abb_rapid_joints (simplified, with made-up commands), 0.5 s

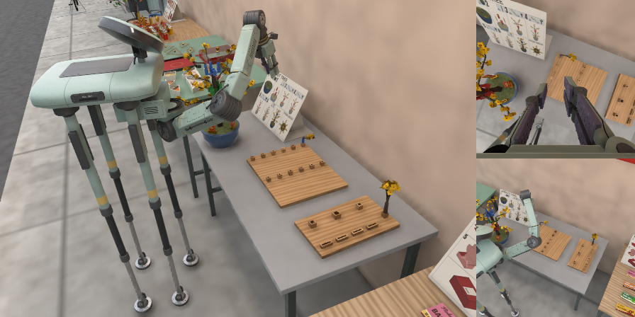R joints 45 114 -47 89 -68 111 22, 674 71 479, 26 21 -94, 62 -79 -1, 30. Torso joints 601. Base. Camera 484 -1462 1070, 1 83 -56, 99 -6 -8
MoveAbsJ [45.3,114.2,-46.7,88.8,-67.7,111.3,22.2], v10, fine, tool0;
g_MoveTo 30.0;
Set_torso [601.4];
Set_base [0.0,0.0,0.0];

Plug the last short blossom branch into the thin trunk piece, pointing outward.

MoveAbsJ [45.3,114.3,-46.7,88.9,-67.7,111.3,22.3], v300, fine, tool0;
Set_base [77.5,-67.0,-0.1];
